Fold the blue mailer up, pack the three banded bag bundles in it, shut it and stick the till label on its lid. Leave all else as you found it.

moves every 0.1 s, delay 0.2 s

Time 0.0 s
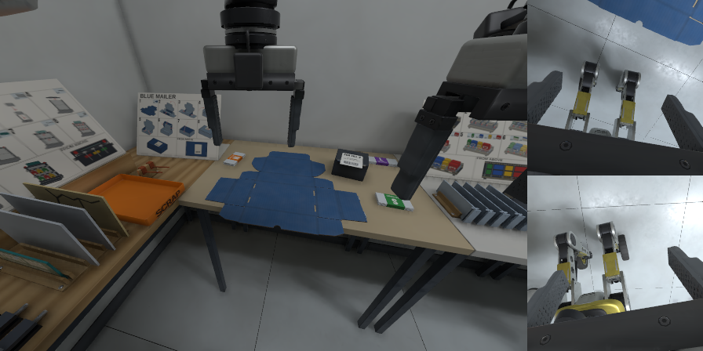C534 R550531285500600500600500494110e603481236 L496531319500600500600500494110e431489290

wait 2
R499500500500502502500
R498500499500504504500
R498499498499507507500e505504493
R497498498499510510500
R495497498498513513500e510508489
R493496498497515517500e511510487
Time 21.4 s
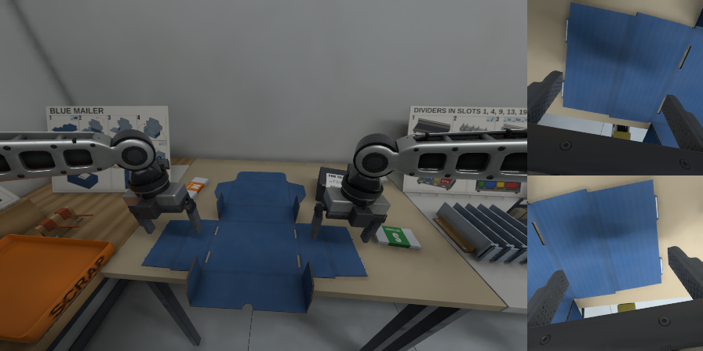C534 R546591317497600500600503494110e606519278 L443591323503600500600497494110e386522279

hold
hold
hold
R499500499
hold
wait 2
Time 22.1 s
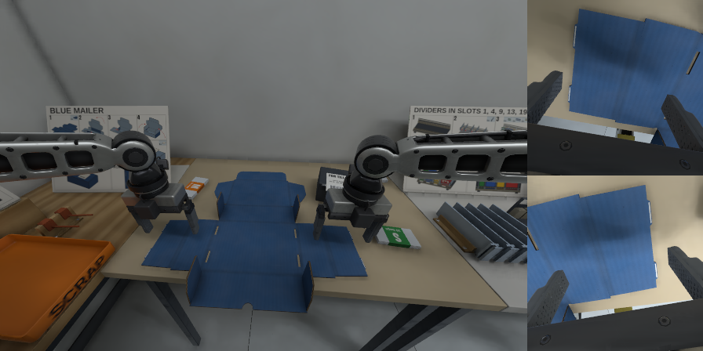C534 R546591317497600500600503494110e606519278 L443591324503600500600497494110e386522279

R498513501 L499514500e502502503
R497526502 L498527500e502505504
R497527502 L499527500
R498518501 L501518500
R496509500 L504510500
R494503500500500499500 L507504499500500501500
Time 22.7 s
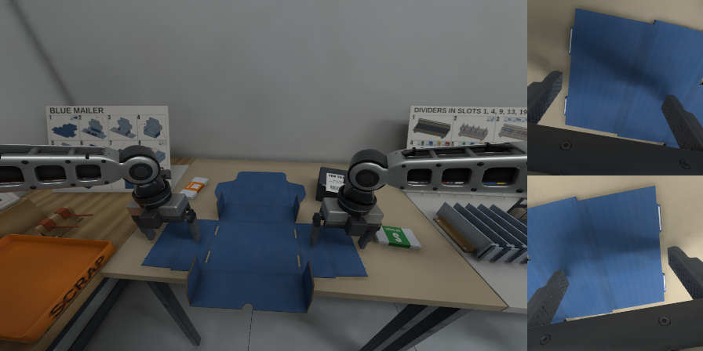C534 R545600317497600500600503494110e604523281 L442600323503600500600497494110e387524281

R494499500500500497500 L506499499500500503500
R495495500500500496500 L505495500500500504500
R493484500500500503500 L507484499500500497500
R490472500500500511500 L510472499499500488500
R484467500501500515500 L516467499499500485500
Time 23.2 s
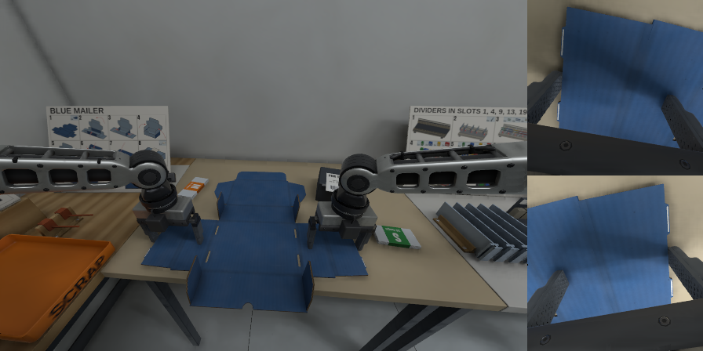C534 R544600318502600500600498494110e602522282 L443600323498600500600502494110e388523282

R479470501501499515500 L521470499499500486500
R475477501501499513500e502496497 L525477498500501488500
R478486501500499509500e498496501 L521486499500501491500
R500498500500499501500e501498498 L500498500500500498500
R519504499500500494480 L479504499500500506500
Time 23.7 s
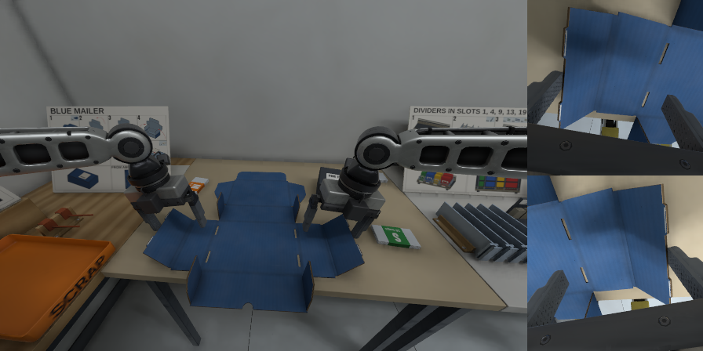C534 R536585318482598501598518494110e605519279 L451585323517598500598483494110e386521279

R506491500500500493500 L483489491500500507500e495493491
R478477501500500496500 L500472480500500504460e499484492
R458481502500500497500 L513473471500500503460e499487494
R450494502499500497500 L519484464500500503460e502490498
R447502502500500497500 L521494460500500503460e505490501
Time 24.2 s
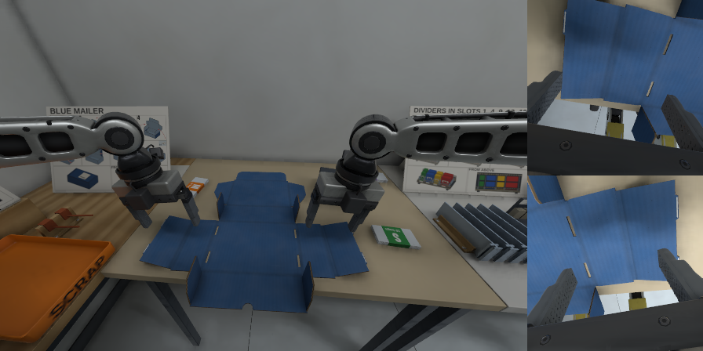C534 R533580319490600501599510494090e598514283 L448578318510600500599490494083e384517276

R448507502500500497500 L522499459500500503460
R455519502500500497500 L522503459500500503470
R465532501500500497500 L520506460500500503500
R479544501500500497500e471517513 L519510459499500503500
R491548501500500498500 L517513462499500503500
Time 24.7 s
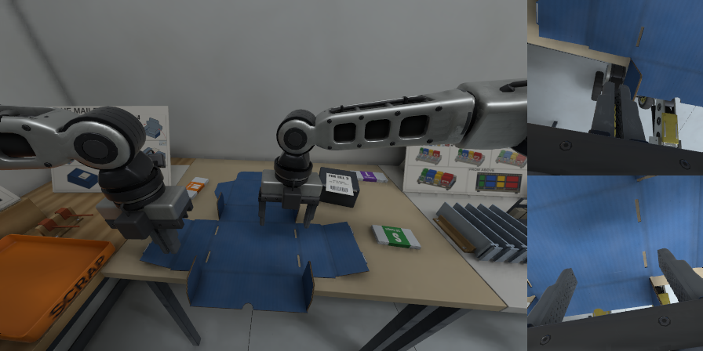C534 R507585320497600500600503494090e573515296 L459576296503600501600497494000e388512278

R498539500501500499500 L510509477
R500525500
R500512500 L500500499
hold
hold
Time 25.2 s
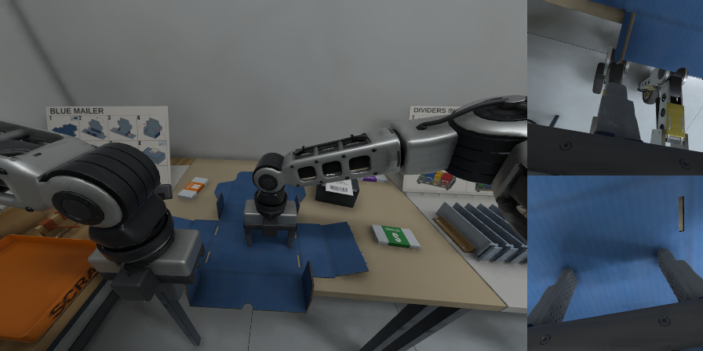C533 R503601321500600501600500494090e568522300 L464580284500600500600500495000e394510284

hold
hold
hold
L499501502
hold
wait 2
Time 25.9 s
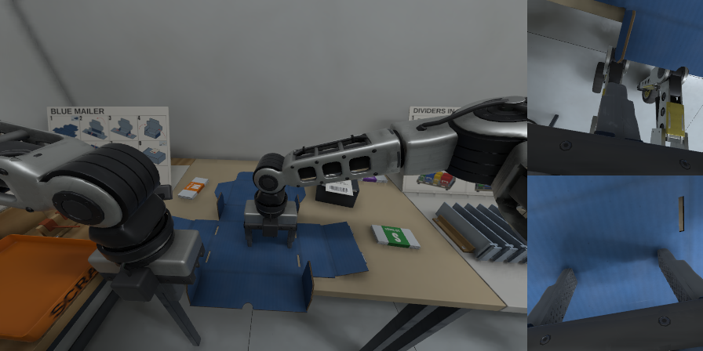C533 R503601320500600501600500494090e568522300 L464581284500600500600500495000e393510283

L500515501500501505500e514497512
L500530500500501510500e529500526
L500537500501500512500e536505532
L500533502501500510500e534507527
L500517507500500504500
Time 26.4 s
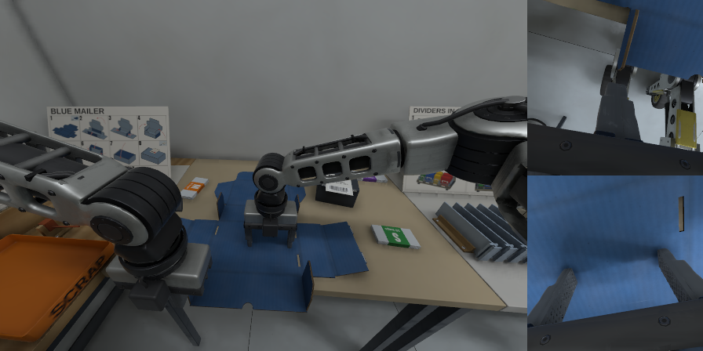C534 R503601320500600501600500494090e568522299 L464591283488599501599512494000e403511292

L500500513500500498500
L500487516500500493500
L501480518499500490500
R501512499499499500500 L502479525496500490500
L502482531494500492500
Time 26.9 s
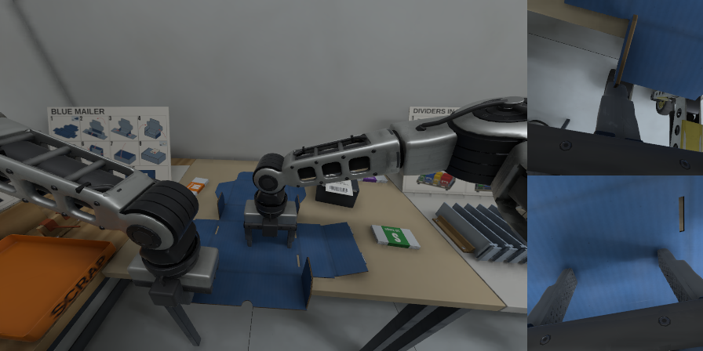C533 R503601321500600501600500493090e568522300 L464591289492600499600508494000e400512291

R501512498 L502488536493500496500
L502494539493500498500
L502503540493500499500e513504512
L501512537494500500500
L500516524
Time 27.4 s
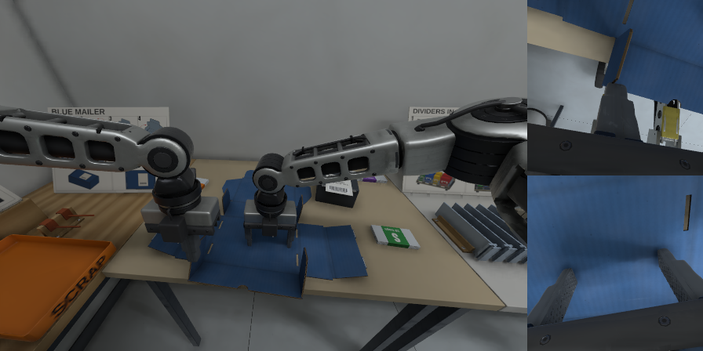C533 R503601321500600501600500493090e568523300 L465583305499599485600500494000e399513291

L498514511
L497501516500500500500
L497488530501500500500
L501485545503500499500
L502490552504500499500
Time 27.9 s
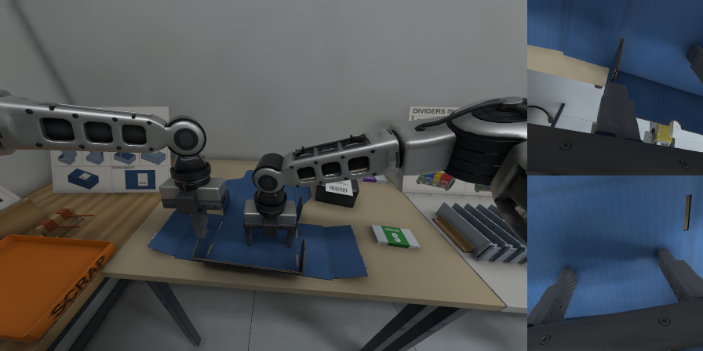C534 R503601321500600501600500493090e568522300 L465581317499599484600500494000e403514293

L502498554504500500500e523501514
L503501555505501500500e526501514
L503502555505501500500
L503504554504500500500
L503513548504500500500
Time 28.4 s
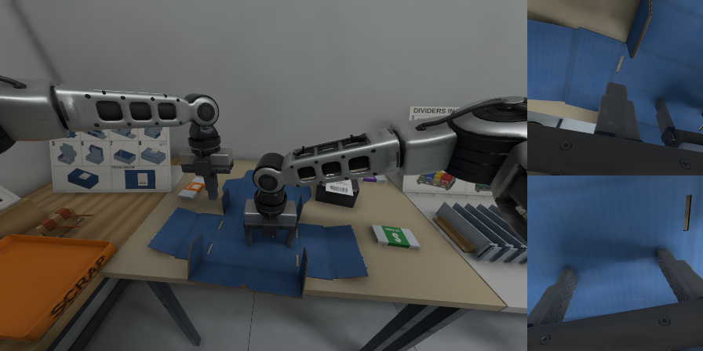C534 R503601321500600501600500493090e568522300 L467578345499600492600500494000e416515300

L503524540505500500500
L503539523505500499500
L502546507505500499500e500517504
L501529495
L499507486
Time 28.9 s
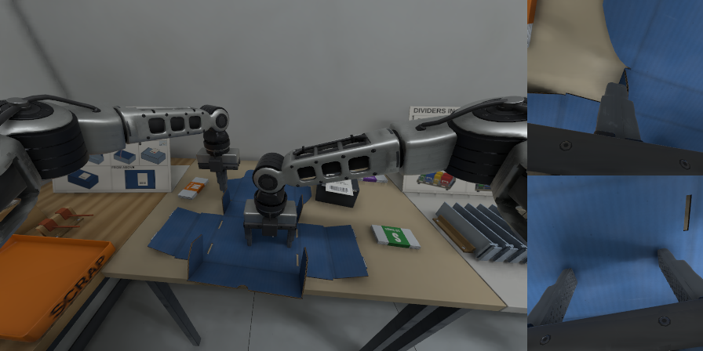C534 R503601321500600501600500493090e568522299 L469592362500600500600499494000e425525306

L499493484
L499480484502500500500
L499479480507500500500
L498482476512500500500
L498488470514500500500
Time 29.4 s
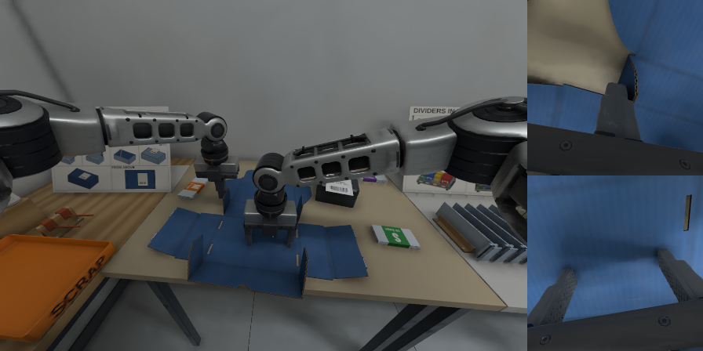C534 R503601321500600501600500493090e568522299 L468588353500600505600500494000e416519302

L499493467514500499500e473483479
L499501466513500499500
L499506469511500499500
L499506481506500499500
L500503494
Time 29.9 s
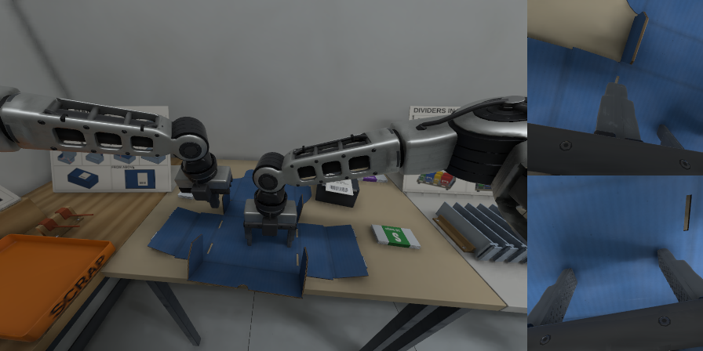C534 R503601321500600501600500493090e568522300 L467585336502595530600500494000e403512292

hold
hold
hold
hold
L501502501
hold
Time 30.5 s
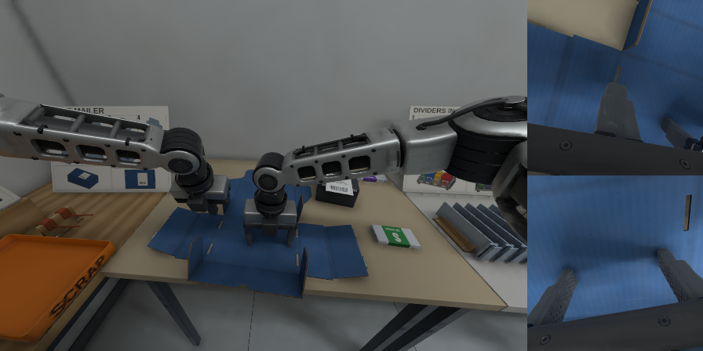C534 R503601321500600501600500493090e568522299 L467585334502595532600500494000e402512291

hold
hold
R501513498 L501485511497501501500
L503472523493502501500
R501514498 L506478536491503500500
L507493545491503501500e529504519
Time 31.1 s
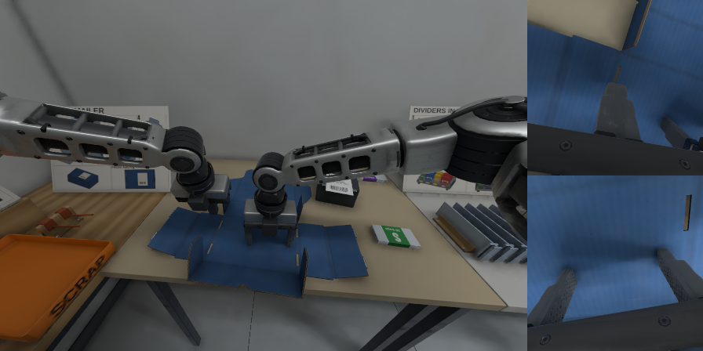C534 R503601321500600501600500493090e568522300 L468581337502596529600500493000e404510293

L507501549491503501500e536509523
L507504549492502501500e540514523
L505516542492502501500e540520521
L505528533492502501500
L503540518492502501500
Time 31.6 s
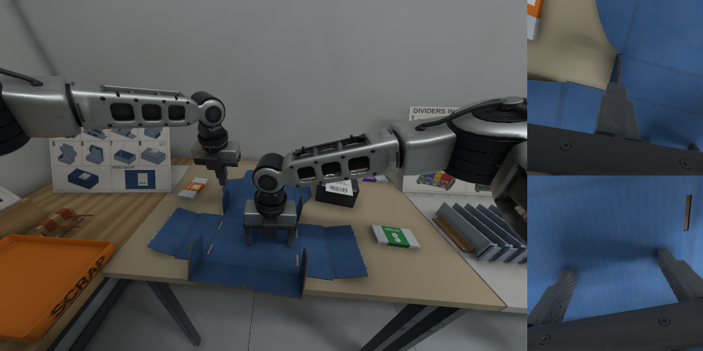C533 R503601321500600501600500493090e568522300 L471579360501599512599500488000e423517304

L501544505493502501500
L498528495496502501500
L498504489499501500500
L496488485
L495484482501500500500
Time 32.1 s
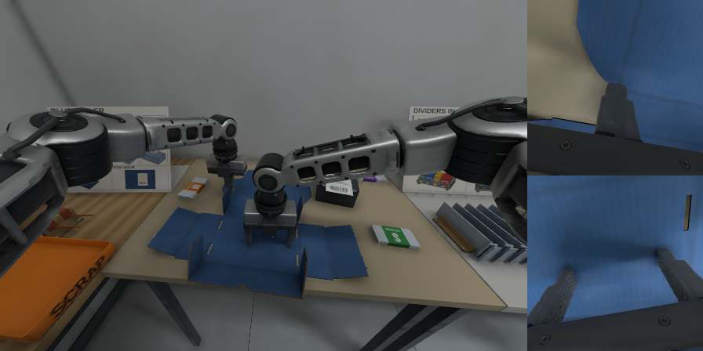C534 R503601321500600501600500493090e568522299 L472595364500600500599500484000e430526307

L494483475505500500500e469477486
L494485468510500499500e462475481
L494491462512500498500e459479477
L494498460512500498500
L495506461511500498500
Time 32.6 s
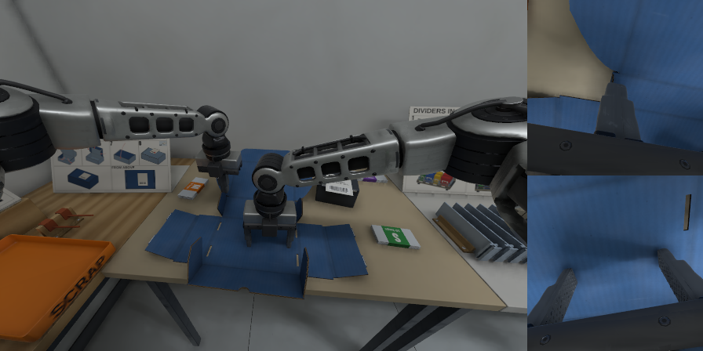C533 R503601321500600501600500495090e568522300 L470584354502599515599500485000e413515299

L495512466510499499500
L497512479505499499500
L499508492
L499505499499500500500
hold
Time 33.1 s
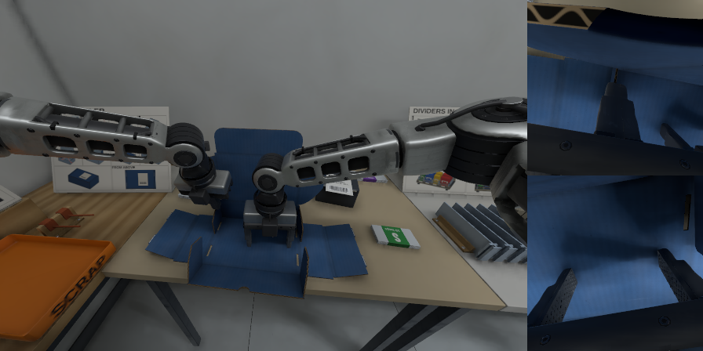C533 R503601321500600501600500495090e568522300 L468585338505594532599500485000e402513292

hold
hold
R503501500499501500476
R504488501 L500504501
R503476502
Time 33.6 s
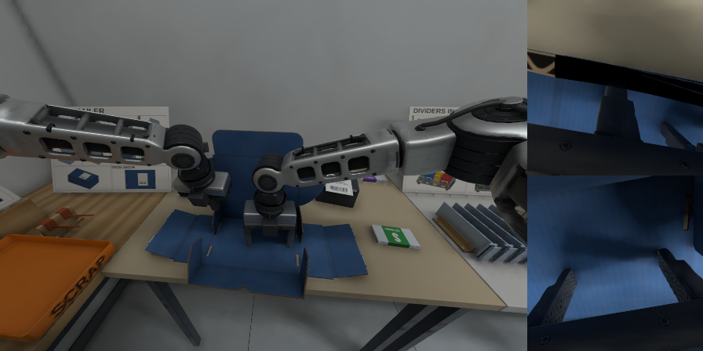C534 R503601320500600500600500495089e568522299 L468585338505595532599500485000e402513292

R502469502500497500500e504481495
R503469501500484500500
R504470499500470500500
R507472495500463500500
R510474491500461500500
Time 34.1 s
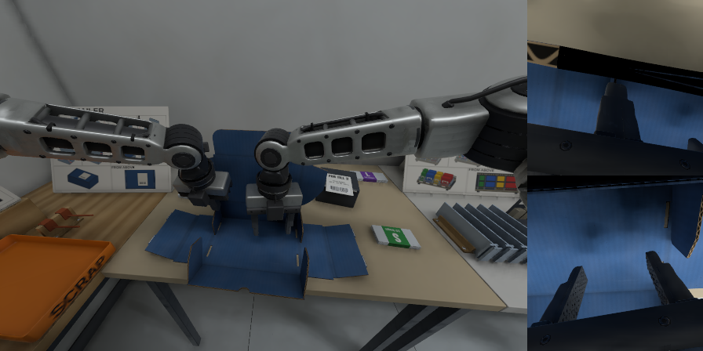C534 R505586320500600500599500517066e571515297 L468585338505595532599500485000e402513292

R513479486500461500500e517492492
R516485482500461500500
R518489480500461499500
R518492479499461499500
R518498478499461499500
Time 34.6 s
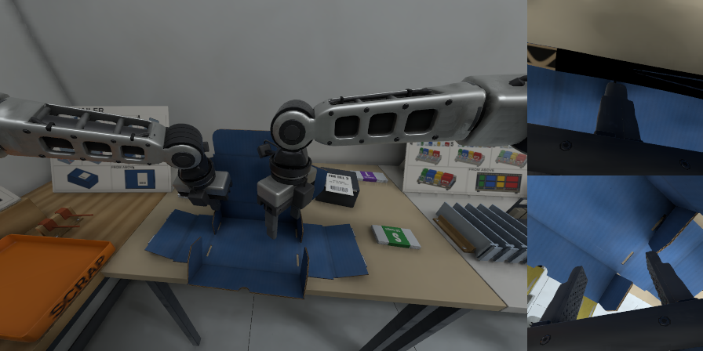C534 R512575312500600501563500578066e581513293 L468585338505595532599500485000e402513292

R517506478499463500500e520505492
R513516484500474500500
R508523492500486500500
R505519509
R504511525
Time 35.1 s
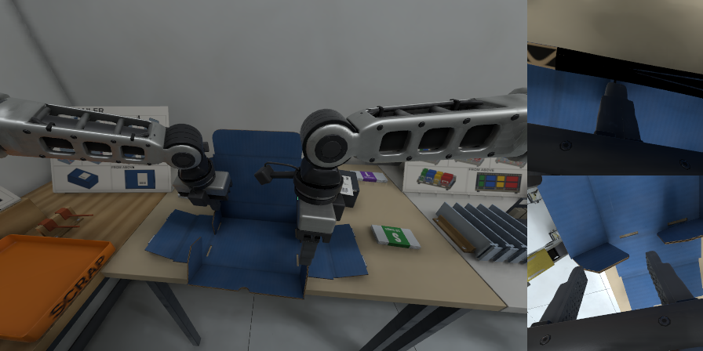C534 R520580303500600501513499599066e590516290 L468585338505595532599500485000e402513292

R504507531
R504511529
R503514525
R502515520501500499486
R501515512
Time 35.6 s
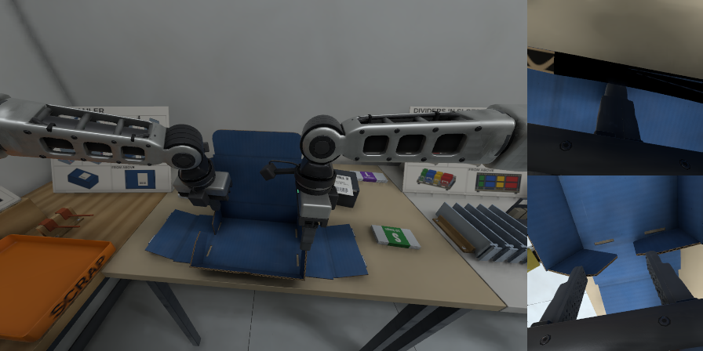C534 R522583316499600499513501599066e589520291 L468585338505595532599500485000e402513292

R501512506 L498501500
R500510500 L492486499499500500500
L483471496497500500500e486489484
L468476492494500500500e478494478
L455493489490499500500e471505475
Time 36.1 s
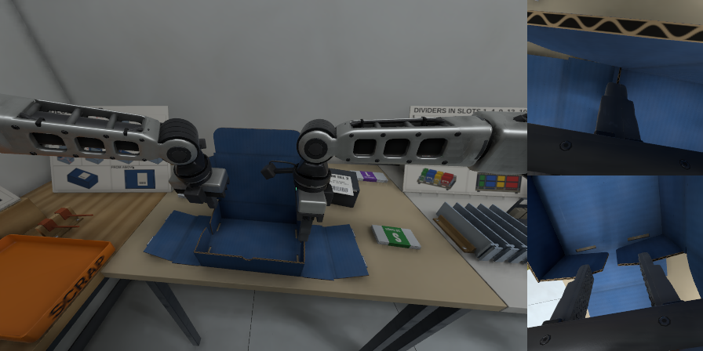C534 R522585320500600500512500599051e588522292 L464579337505595530599500485000e399511289

L449505490489499500500e471513476
L450510492489499501500e476514479
L452517498489499501500e483514485
L455524505489499501500
L464532508490500501500
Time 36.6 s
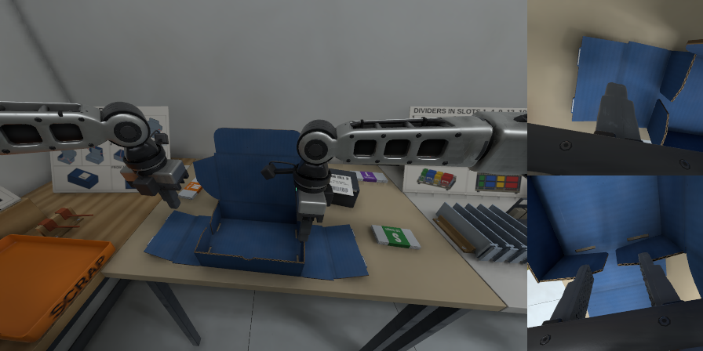C534 R522585320500600501512499599051e588522292 L439581333504599512599497487000e386516277

L475537507491500500500
L487526505
hold
hold
L500500500
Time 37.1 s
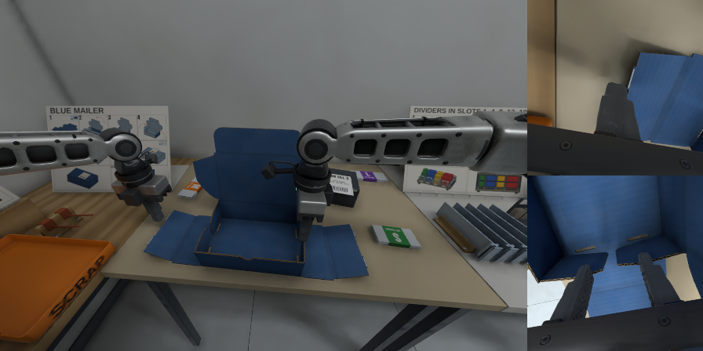C534 R522585320500600501512499599051e588522292 L427594336504600500599496487000e385522279

hold
hold
hold
L500499500
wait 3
R500508498500500500500e500499500 L502515500
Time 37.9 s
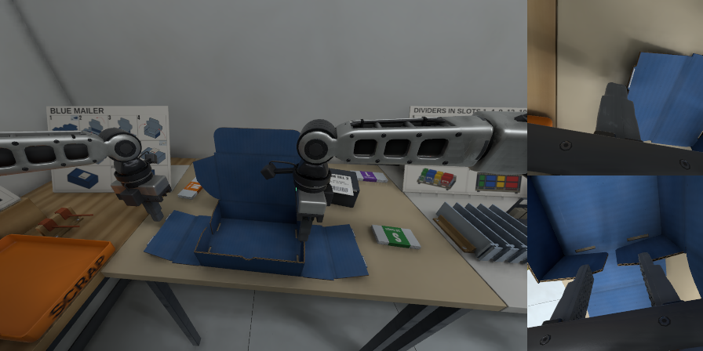C534 R522585320500600501512499599051e588522292 L427593336504600500599496487000e385522278

R500508498501500500500 L505525500499500499500
R500508498502500499500 L511507499498500492500
L517479498498500482529
R500508497501500500500 L523468496497500470500
L527471496495500461539e487514484
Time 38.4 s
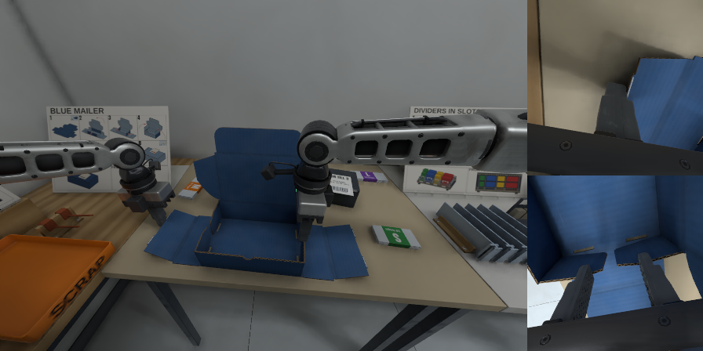C534 R522585320501600503512497599051e588521292 L431595335516599498598484488008e384525278

L534479497495500460500e492516491
L542484496497500464508e496514496
L547489495500500472500
L547491494502501480506
L543493494503501489500
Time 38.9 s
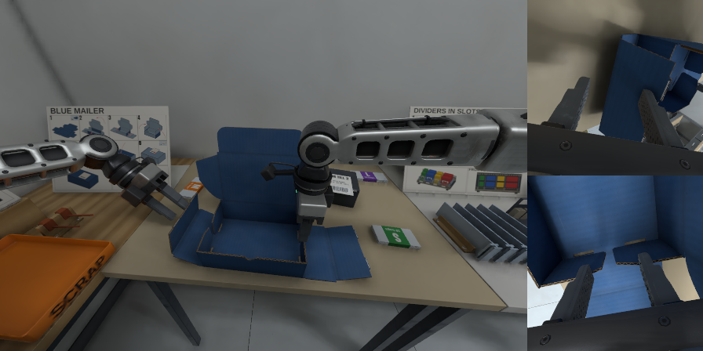C534 R522585320500600504512496599051e589520292 L450584333571570492569428490055e380532274

L537495494504501496497
L531499495504500501500
L525503497503500504500
L515503498502500504500
hold
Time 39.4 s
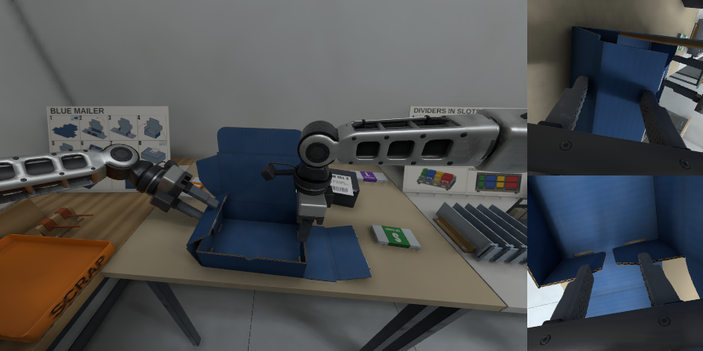C534 R522585320500600504512496599051e589520292 L469582330576564496563424485058e382532277

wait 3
L500501501
hold
hold
R501508498499501500495 L504502501501500505500e504489504
L507503500503500509500e507484507
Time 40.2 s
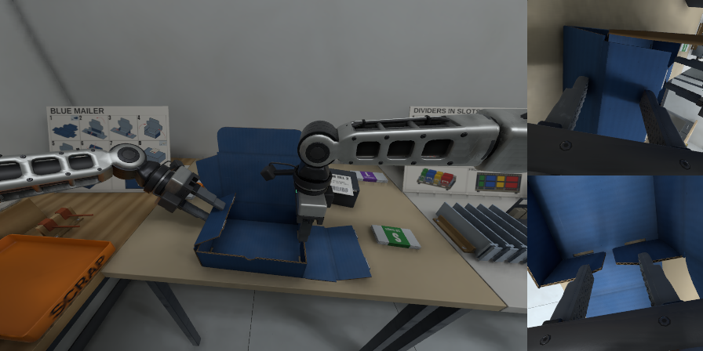C534 R522585320500600504512496599051e589520292 L470582330575566496564425485058e383532278

L506502500502500508500e505489505
R500507499
L502501500500500500500
hold
hold
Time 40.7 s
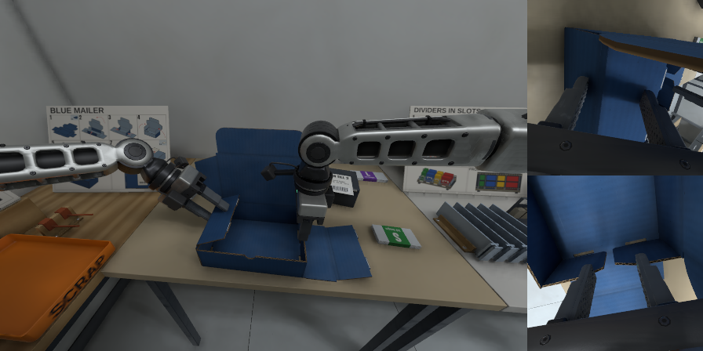C534 R522585319500600504512496599045e589521292 L472583330569572498571432483058e385527280

L503503500504499507497
L505506499508498515496
L505508499512497518500
L505509498514497518495
L504511499515496518500e512480508
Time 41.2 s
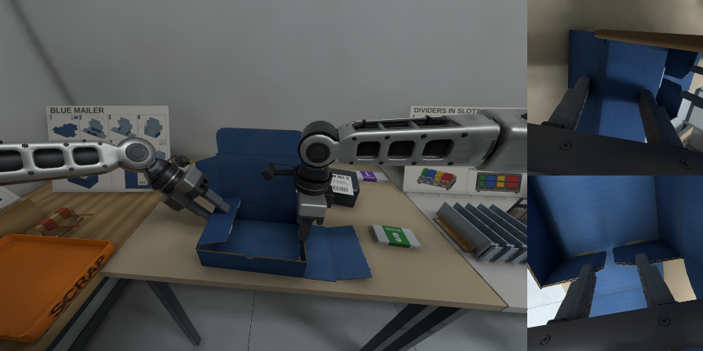C534 R522585319500600504512496599045e589521292 L472584330558581506580444480054e387521281

L503512499516495517494e515486511
L501513500516494516500e513497513
L499513500515493514490e513503514
L496512502515494510500
L495511502515495508490
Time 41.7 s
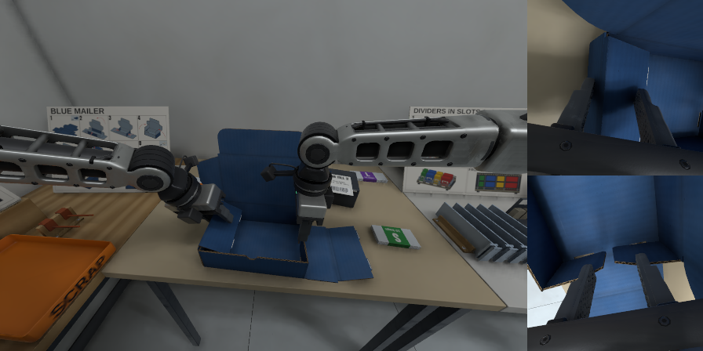C534 R522586320500600504512496599045e589521292 L472589330528589537595479477036e394516287

L492511503513494508500
L492511502510493509490
L491512503506494506474
L493512502502497503500
L496511502
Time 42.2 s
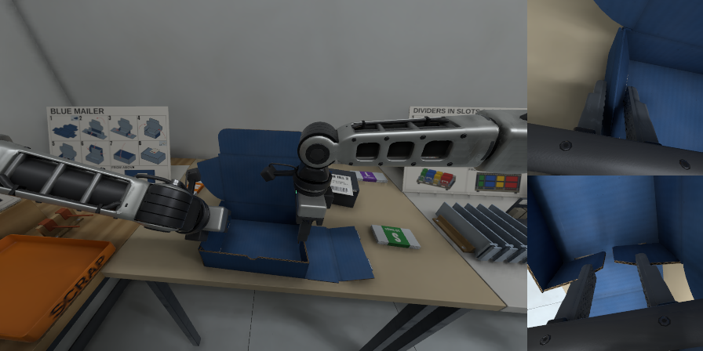C534 R522586320500600504512496599045e588521292 L469593330510580559599499485014e399519292

hold
hold
hold
hold
hold
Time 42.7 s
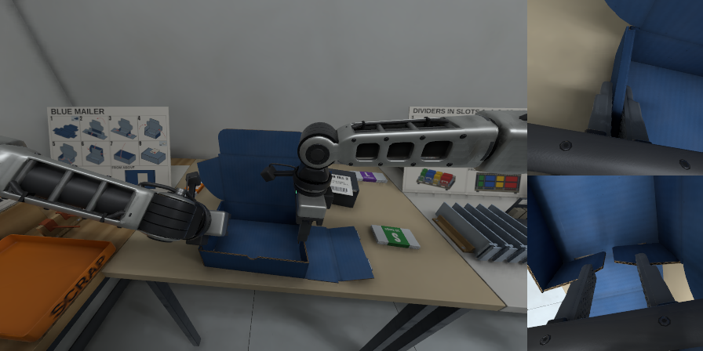C533 R522586320500600505512495599045e588521292 L469594331508579561599500486008e399519293

hold
hold
hold
L499516502498500500510
L500521501498500500508
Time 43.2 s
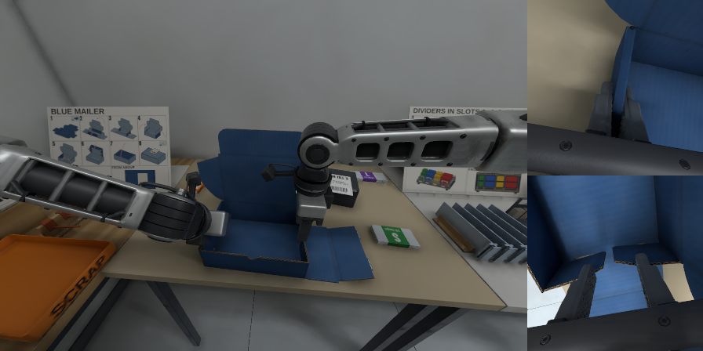C533 R522586320500600505512495599045e588521292 L469594331508579561599500486008e399519293

L501518503
Le502501502
L500506502500500500484
L499506502501500500500
hold
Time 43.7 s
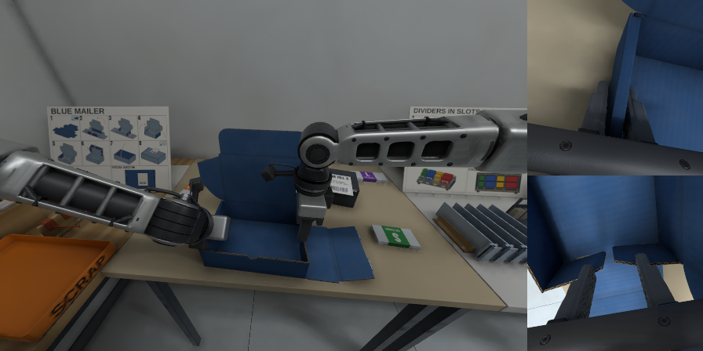C534 R522586320500600504512496599045e589521292 L469598330508580559599500486010e401520294

hold
L500508502
L500512502
L500514502e499515503
L500515502
L500515502501500499508
hold
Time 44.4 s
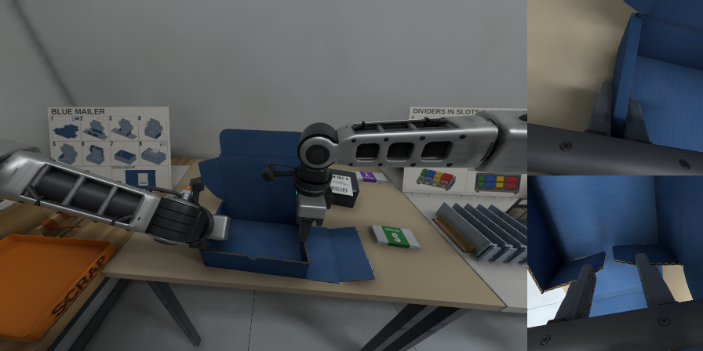C533 R522586320500600505512495599045e589521292 L469598331508580559599500486009e400522294

hold
hold
L499513502502499502510
L497514502503495506500
L497513502503494507500
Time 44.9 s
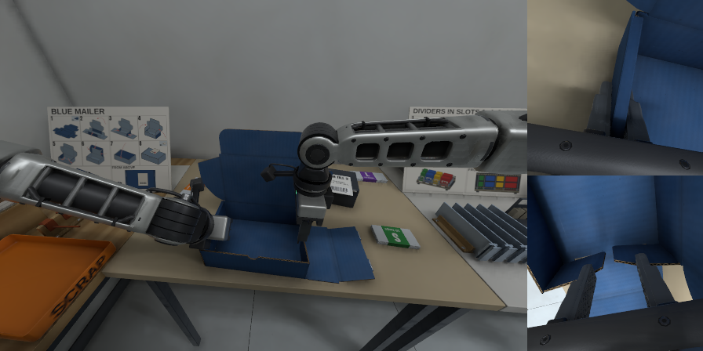C533 R522586320500600504512496599045e589521292 L469599331507581558599501486020e401522294

L499513502503496505500
hold
hold
L501511502
L501507502
L501505502
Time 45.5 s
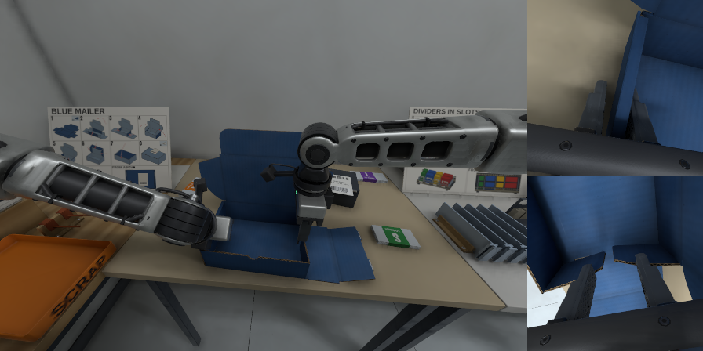C533 R522586320500600504512496599045e589521292 L468599331501581559599507490020e404522296

hold
hold
L501505502502498501500
hold
hold
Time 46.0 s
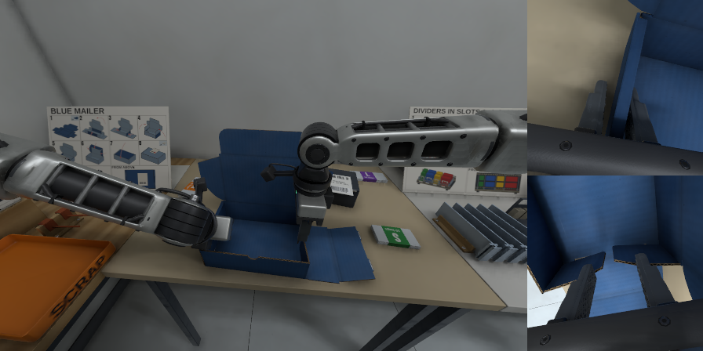C534 R522586320500600504512496599045e589521292 L468598331500581559599507491020e404522296

R502493499
R504480499499502499460 L501506501
R511474498499511500460
R520479497499522501469
R528490495499529501500e523493483
R532499495499532501500e526497481
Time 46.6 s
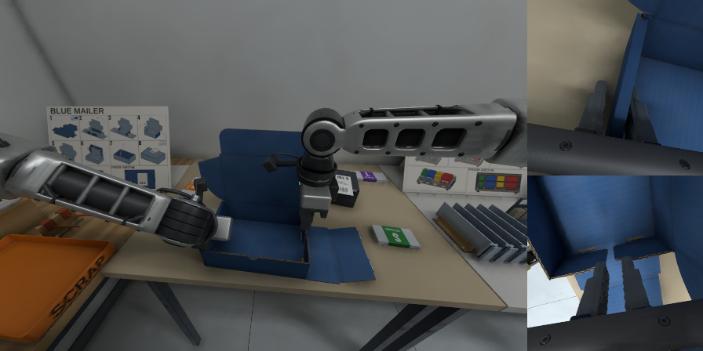C534 R525578318501600503523497597002e593517288 L468598331499580560599507491020e404522296

R533504495499534501500e527501480
R533504495499534501500e526502479
R533506495499533501500
R533507497499533501500
R532510500498533501500
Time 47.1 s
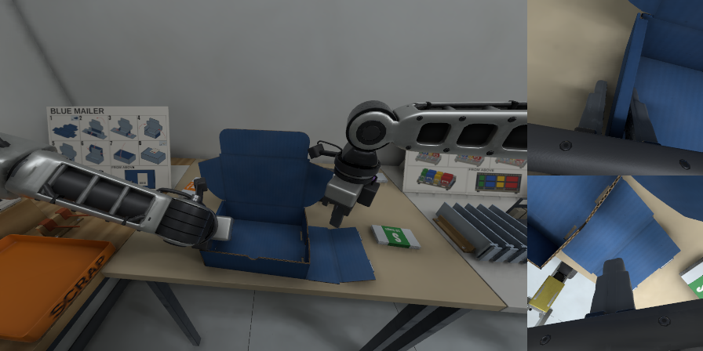C534 R542577315499600502574499567000e606517277 L468598331499580560599507491020e404522296

R531513503498534501500
R529517504499534501500
R527520504499532501500e513508485
R520525504499527501500e509508490
R514527503500522501500e505510495
